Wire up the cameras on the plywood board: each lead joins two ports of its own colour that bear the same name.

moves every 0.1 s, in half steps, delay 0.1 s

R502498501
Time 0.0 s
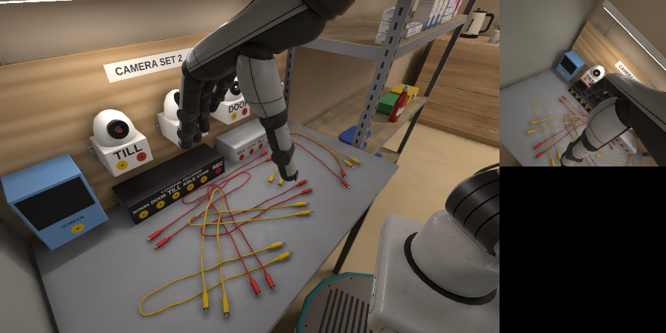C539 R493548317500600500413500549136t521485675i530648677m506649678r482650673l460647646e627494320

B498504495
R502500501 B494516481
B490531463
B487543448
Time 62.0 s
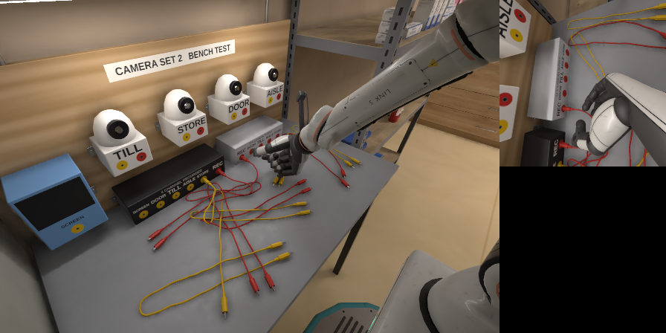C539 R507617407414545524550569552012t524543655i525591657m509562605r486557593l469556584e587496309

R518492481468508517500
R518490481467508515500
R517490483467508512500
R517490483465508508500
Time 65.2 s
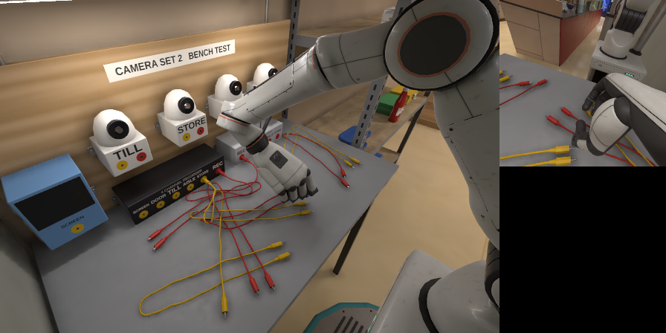C539 R534628381528593526568500427012t524543655i525591657m509562605r486557594l469556584e556516328

R519508508
R537518518
R545522521499500502500
R540520517
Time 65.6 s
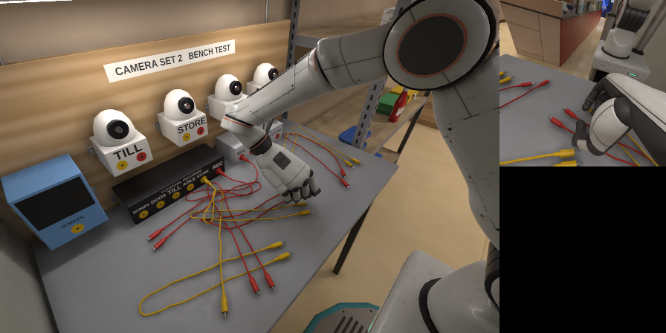C539 R537630382528593526568500427012t524543655i525591657m509562605r486557594l469556584e557516329

R525520510
R510520503
R500518500
R501516498
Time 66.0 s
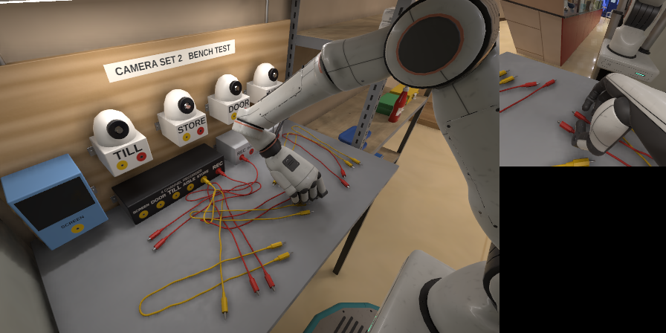C539 R543635385527593525568500427012t524543655i525591657m509562605r486557593l469556584e558516332

R501508498
hold
hold
Rt500501500i500498500
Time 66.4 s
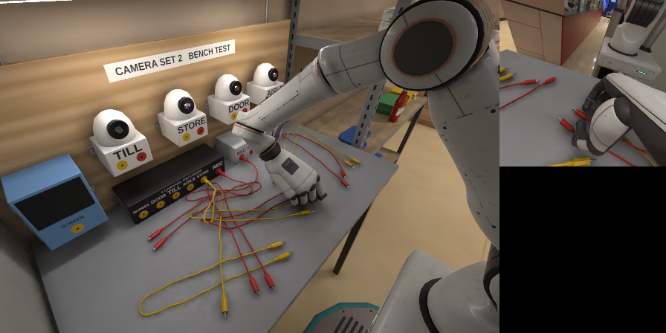C539 R543637385527593526568500427012t525543654i525590656m509562605r486557594l469556584e557517332

Rt500504500i501495500
hold
Ri500496501
Rt499502501i500496501
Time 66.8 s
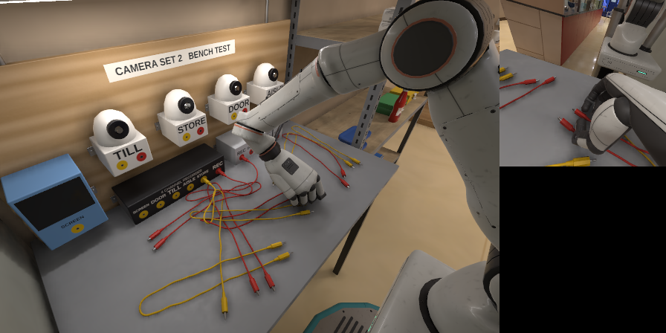C539 R543637385527593526568500427006t525546654i526586656m509562605r486557594l469556584e557517332

Rt499502500i500496500
Rt499503500i500495500
Rt499504500i500495500
Ri501495500
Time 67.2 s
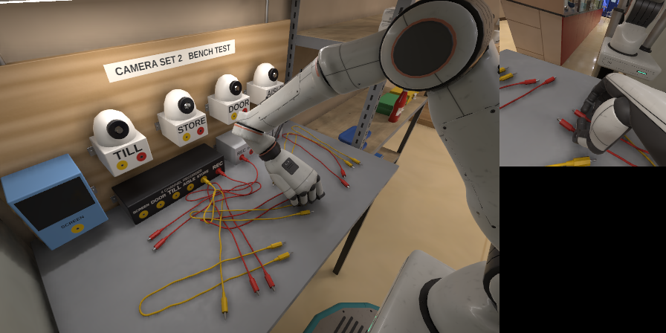C539 R543637385527593526568500427002t525548654i526582656m509562605r486557594l469556584e557517332

Rt500502499i501497498
Rt501513494i502487493m500500497r500501497l501500498
Rt503523489i504479487m500499495r500500496l501501496
Rt503525487i505476485r500500496
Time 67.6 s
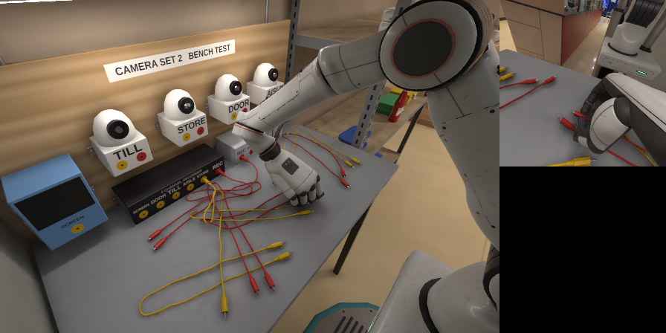C539 R543637385527593525568500427000t524551653i526578656m509562603r486557592l470556583e557517332

Rt504525487m500500495r500500496l501501496
Rm500500495r500501496l501501497
Rt504526487m500500496r500501496l500501497
Ri505476485m500500496r500501496l500501497
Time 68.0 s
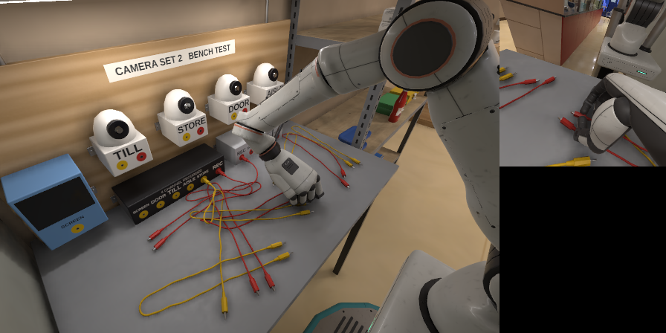C539 R543637385527593525568500427000t524552653i527577656m509561597r486558586l470558578e557517332

Rm500500496r500501496l500501497
Rt504526486i505476484m500500496r500501496l500501497
Ri505475484m500501497l500501497
R501496498m500502498r499502498
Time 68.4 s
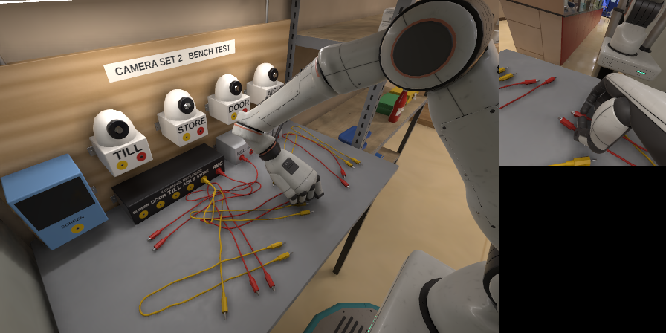C539 R543637385527593525568500427000t524552654i526577656m509561591r486559581l469559574e557517332

R501484498
R500468503502496501500t504525487i505476485m500502498r499502498
R498454506502488501500t504521489i504480487m500501497r500502498l500500499
R495446509503478500500t503517492i503484491m500501497r500501497l500501498
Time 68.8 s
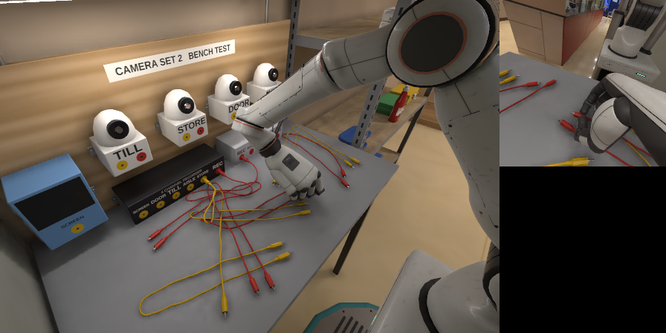C539 R543633386526593527570501428000t523552654i526577657m509564589r485561579l469560572e558516331

R493440512503468500500t503514493i503486492m500501498r500502498
R490440512504464501500t503517492i503484491m500501500r500501500l501500500
R487444515504462501500t504520490i504481488m500500501r500500501
R488450518504464501500t504523488i502479486m500499502l501499501
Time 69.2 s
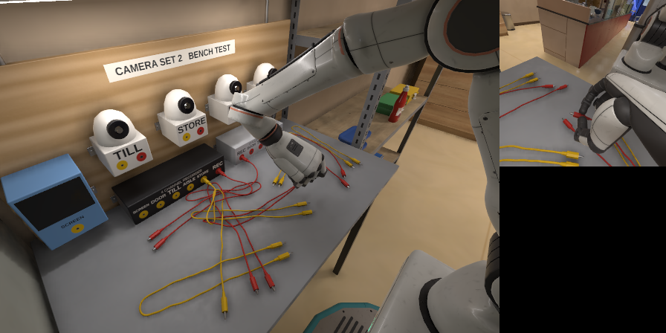C539 R541621389519592533583503445000t523552655i529577657m509565587r486562578l468561571e563509323

R486454520504464501500t505525486i502477485
R485464524504464501500t506527485i505475483
R480472530506462502500t505525486i505477484
R478486533505462504500t506527484i506475482
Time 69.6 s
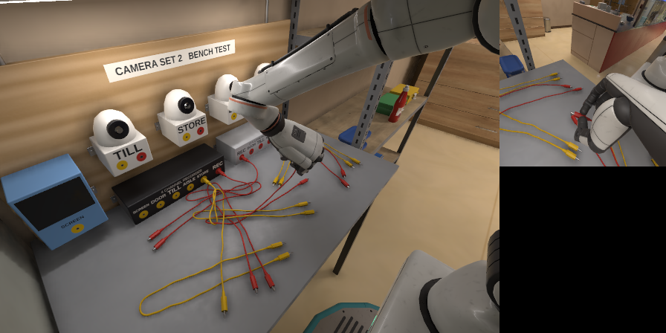C539 R536611395505592540596506474000t523552655i526577657m509564588r486562579l469560571e568503316

R476504532505462504500
R478516533505462504500
R480524530503462505500
R482528529502462504500
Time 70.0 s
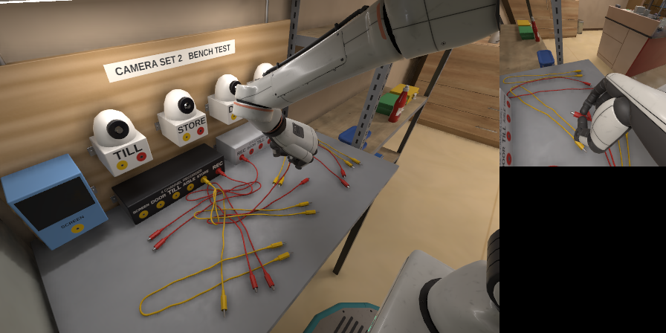C539 R530612403491590542600508503000t523552654i526577657m509564588r486561579l469560571e570501313

R483532527502462504500
R483532527503462505500
R484532529502464507500
R483534530501464506500
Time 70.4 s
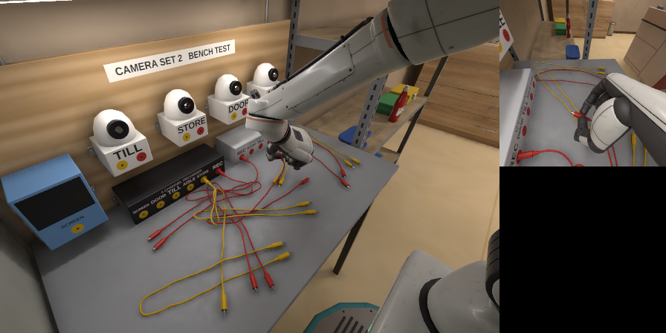C539 R524620409477589539594511532000t523552654i526577657m509564589r486562579l469560571e572501314

R482536532501462506500
R478536533502462507500
R475536537501462506500
R469532544501466506500
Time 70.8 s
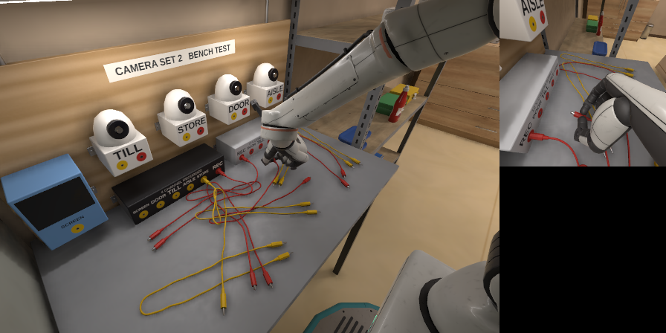C539 R519627415465588531583513554000t523552654i526577657m509564589r486562579l469560571e572502317

R460528552501470506500
R465520543499478504500
R485506521500492503500
R499498504
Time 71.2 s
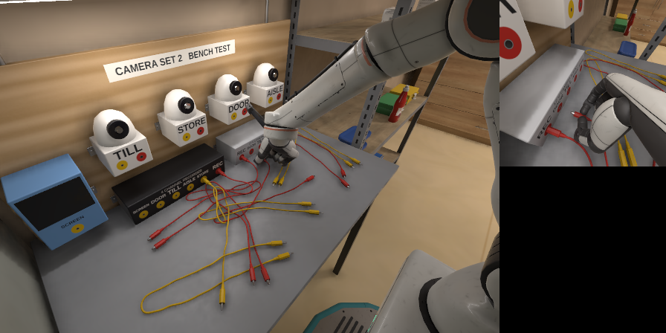C539 R511633424457588521568516572000t523552654i526577657m509564589r486562579l469560571e570506324

Rt505526486i506476484
R503498500502500501500t504522489i504480487m500501499r499501499
Rt503517492i503484490m500501497r499501498l500501498
Rt503513494i503488493m500501498l500501499
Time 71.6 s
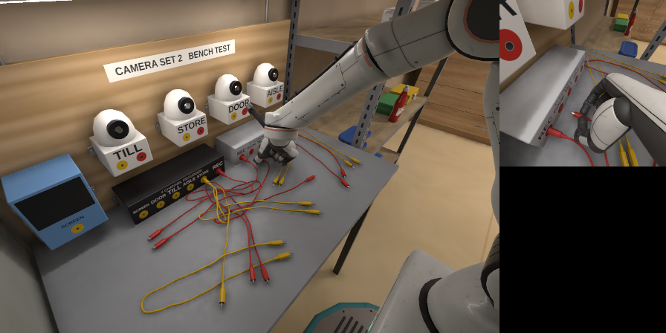C539 R510633425456587522568516572000t523552655i526577657m509564588r486562579l469560571e570506325

Rm500499500r500500499
Rm500499502r500500501l501499501
R497498503498502499500
R491496511497508495500
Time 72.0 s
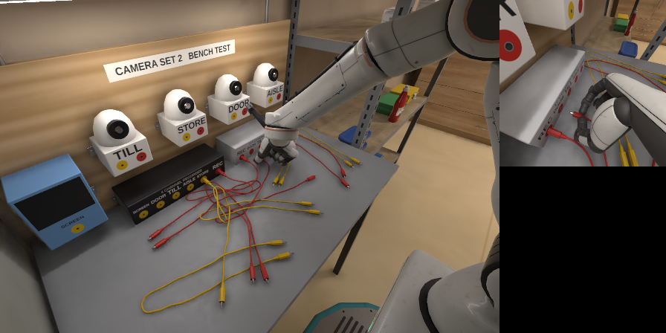C539 R511633425456587522568516572000t524552655i529577657m509564588r485562578l468560571e570506325

R486494514495510493500
R484496513492510494500t503515493i500486492m500500501r500500501l501500501
R487496513494508495500t504518491i501484490
R488498511t504520489i502482488
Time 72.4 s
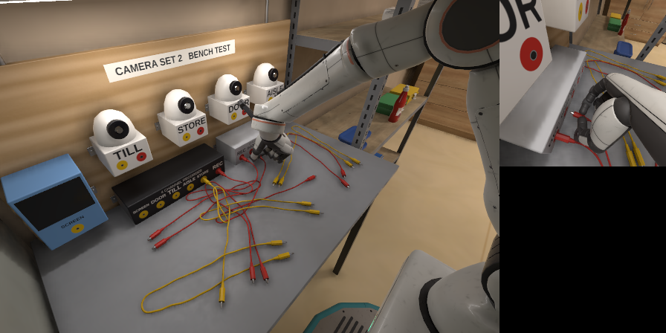C539 R508633428462590521573516566000t524552655i527577657m509564589r486562579l469560572e566509327

R491498508t505523487i505479486
R494498508t505525486i505477484
R495496506t504522488i504481487m500500499r500500499
Rt504520489i504482488
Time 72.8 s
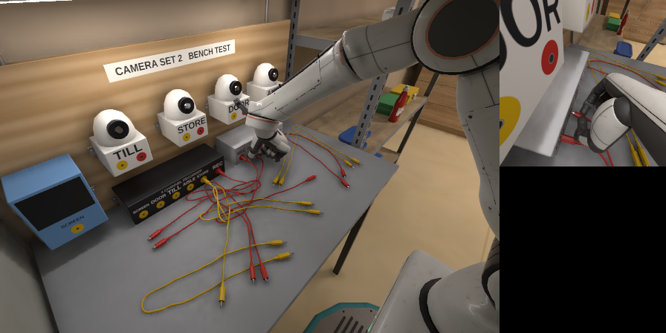C539 R506633430463590521574516565000t523552655i526577657m509564589r486562579l469560572e564511329

Rt505523488i504479486
Rt506525486i505477484m500500501
Rt506528484i506475482
hold
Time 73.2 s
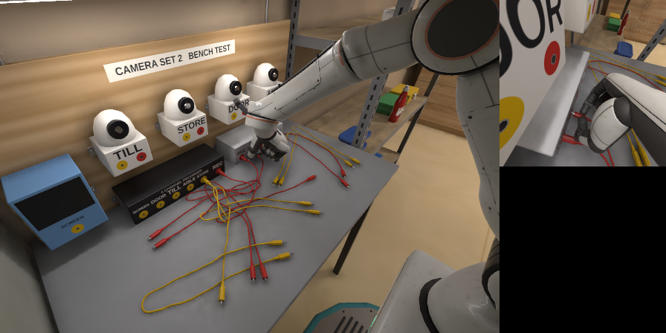C539 R505633430463590521574516565000t523552655i526577657m509564589r486562579l469560572e564511329

hold
R499492504
R499490504
R496488505
R492488506
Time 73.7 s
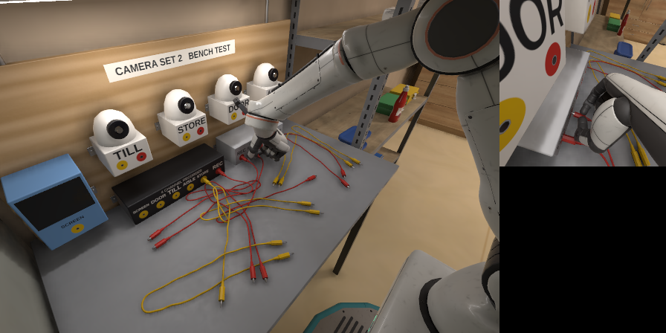C539 R506632430463591520574516565000t523552655i526577657m509564589r486562579l469560572e564511329

R490490510
R490492510
R487488513
R484488513
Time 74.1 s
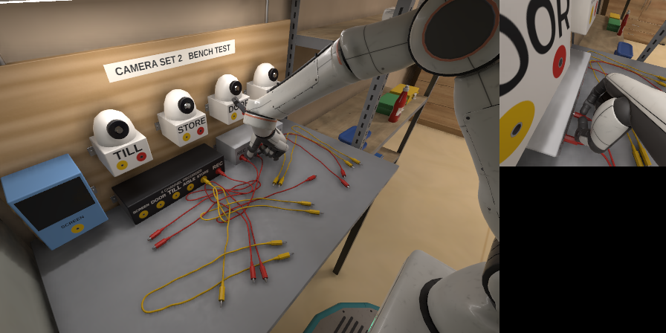C539 R505632431463591520574516565000t522552655i526577657m509564589r486562579l469560572e563512329

R490492510
hold
R492494506
hold
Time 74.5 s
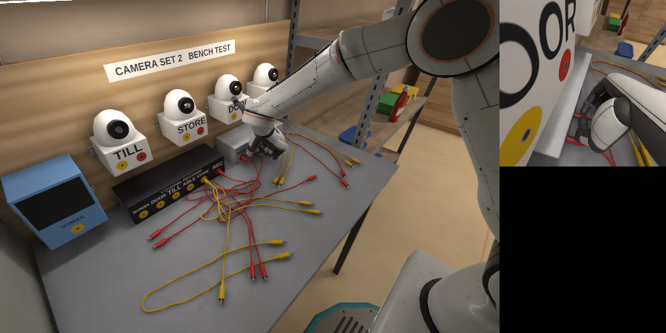C539 R504632431463591520574516565000t522552655i526577658m509564589r486562579l469560572e563512330

hold
R496496505t505518491i504482489
R500496503t501504498i501495498
R502496501t500499500i500501500
R501496498t500499500i500502500
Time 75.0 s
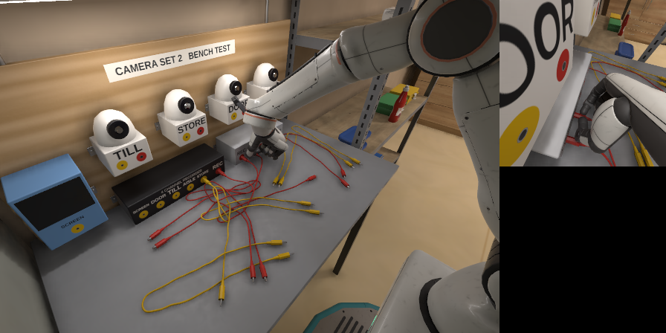C539 R504632431462590521574516565000t522552655i526578658m509564589r486562579l469560572e563512330

R511492486t500498500i500502500
R521484468500498500500t500497500i499502500
R522474445501492498500t501493500i499509499m500499504r500499502l500499502
R514472429501486498500t502489501i499513499m500498509r500495505l501496504
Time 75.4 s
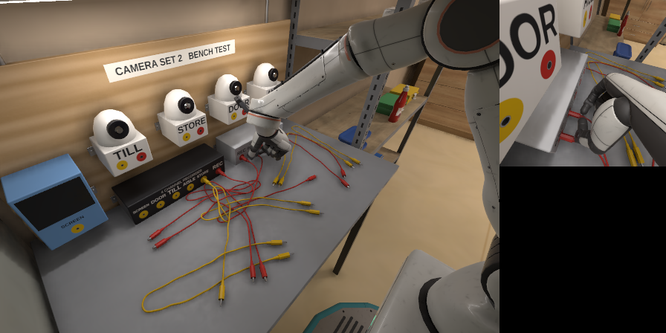C539 R506630428462590521574516566001t522550655i526580658m509564589r486562579l469560572e566509327

R496476414501480498500t502489501i499512499m500497511r500499507l501498505
R478480407503476500500t501495500m500500509r500499505l501498508
R462484407504472498500m499500506r500502506
R452488407503470497500t500501499m499501504l501499506
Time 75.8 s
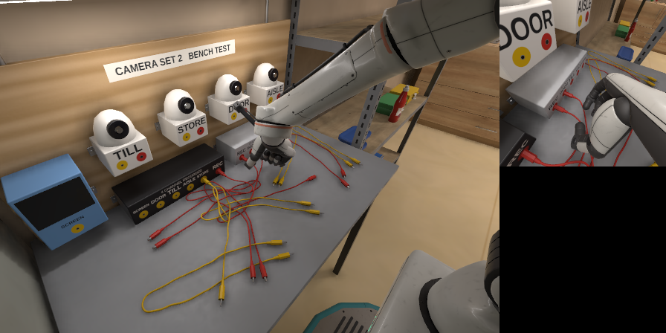C539 R504625408460590517562513578019t524538655i524595657m509562602r486559587l469556580e572501315

R447490410503468497500r500500503l501500503
R443492415503468500500r500499502l501500502
R440494415503466500500r500499502
R438494415503466500500m500500501r500499502
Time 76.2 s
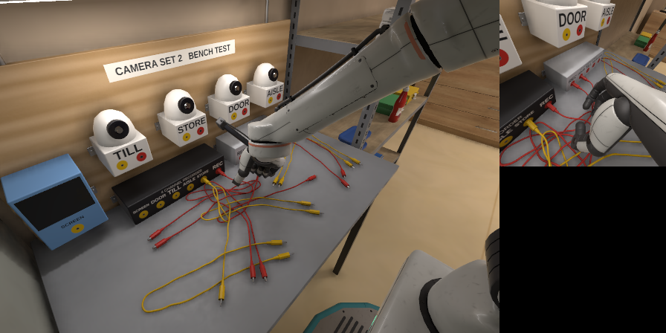C539 R492623388459590511542509590019t524539655i524595657m508562605r486559591l470556584e574498306

R439496417504466501500
R439496417503464503500r500499501
R439498417502466501500r500499501
R435498418503466503500
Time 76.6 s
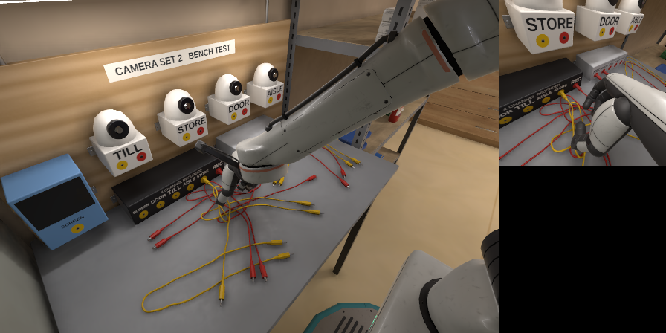C539 R478622370457590503518505598018t524539655i524595657m508562605r486558593l470556585e574497301

R432498421503468503500
R431502423503470503500
R427506428503472503500
R423512437502474501500
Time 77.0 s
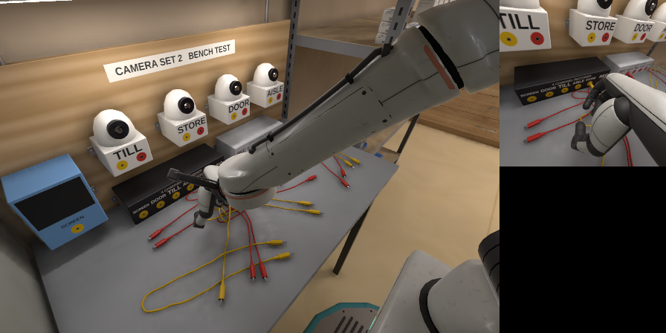C539 R463623352457590497495501600018t524539655i524595657m508562605r486557594l470556585e571498298

R417522463500478503500
R420528487500484503500
R450520498500490503500
R483504502
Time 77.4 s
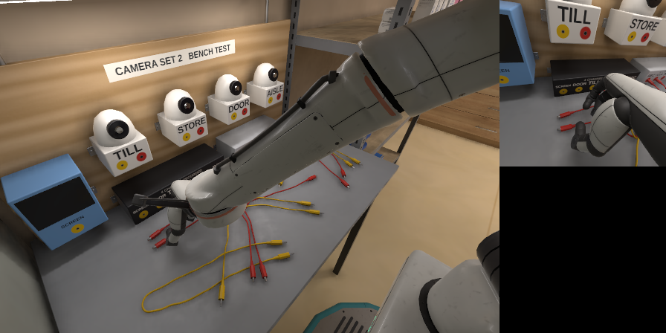C539 R446628345458590492481500598018t524539655i524595657m508562605r486557594l470556585e560503299

R500496503
hold
R500500500
R487504497
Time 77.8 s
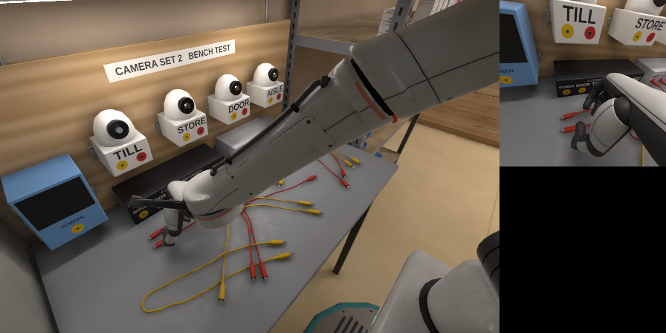C539 R445628345457590491480500598018t524539655i524595657m508562605r486557594l470556585e558504299

R472508493
R465512492
R467512493
R468512492
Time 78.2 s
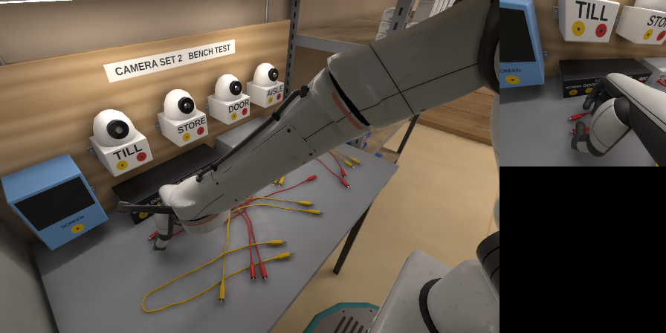C539 R438631343457590491480500598018t524539655i524595657m508562605r486557594l470556585e554507299

R471510492
R481512495
R496518499
R502518501
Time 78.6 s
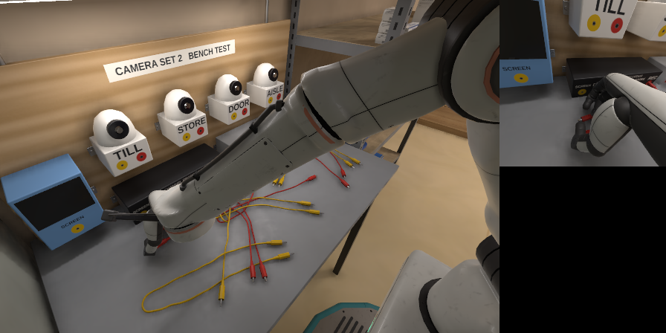C539 R433634342457590491480500598018t524539655i524595657m508562605r486557594l470556585e548511299

R506514502
R509506508
R513502513
R516502515
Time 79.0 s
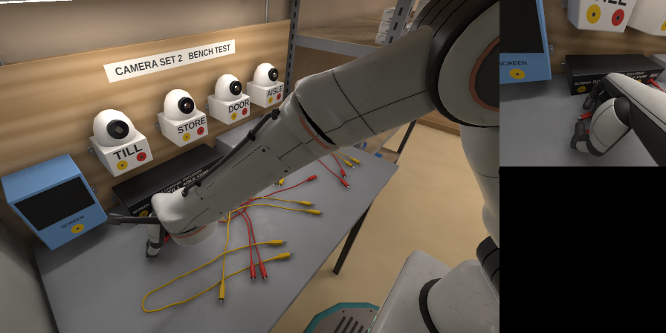C539 R434637343457590491480500598018t525539654i525594656m508562605r486557594l470556585e547512300

R516502515
Ri499500500
hold
R504502501i499501501
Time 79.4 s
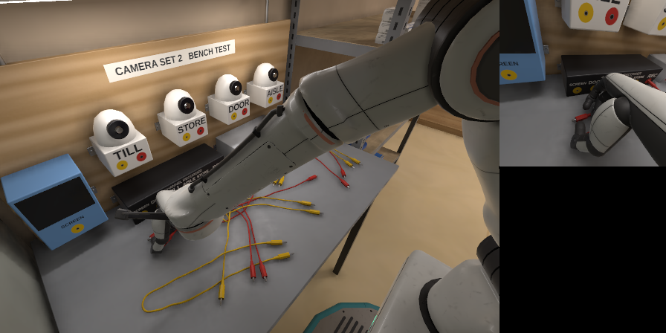C539 R435637345457590491480500598018t525539654i524594656m508562605r486557594l470556585e548511301

hold
Rt500502501i500498501
Rt500505500i501496500
R504502501i501495500
Ri500495500
